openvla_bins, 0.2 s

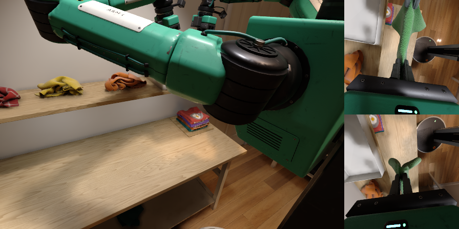R 120 -315 790, -16 88 44, 52 46 -72, 8. L -2 -280 722, 19 76 62, 51 46 -72, 9. Base. Camera 757, 7 -86 -51

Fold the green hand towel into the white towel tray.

129 128 129 128 128 128 11 129 128 129 128 128 128 11 132 85 129
